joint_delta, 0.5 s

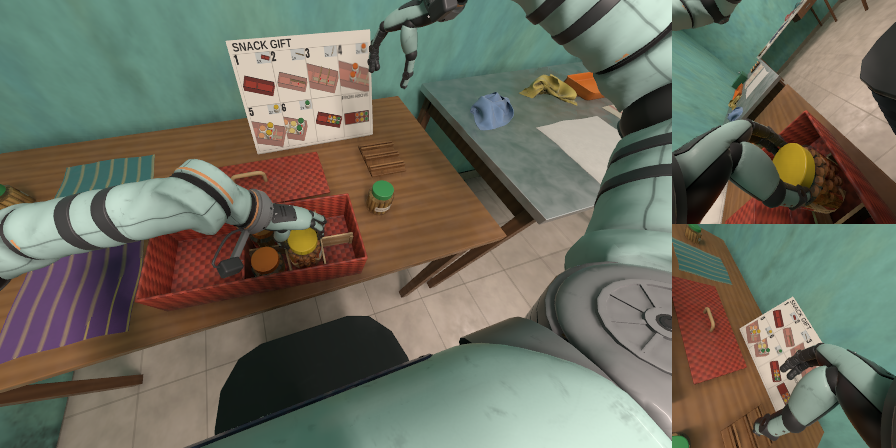R joints 81 78 -45 102 116 -89 46, 539 -260 331, 0 1 -100, 91 42 0, 61, tips 12 2 104, 18 76 105, 3 76 105. L joints 73 43 -63 128 88 -68 31, 337 -33 151, 3 -7 -100, -8 99 -7, 51, tips 13 -8 105, 18 -72 105, 3 -72 105. Torso joints 234. Base. Head -17 52. Camera 134 -23 543, 48 -18 -86, -29 -96 4

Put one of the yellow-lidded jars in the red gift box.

Rt500500500i500500500m500500500 L470492486492464511485485t501482498i500511499m501506499 B500500500
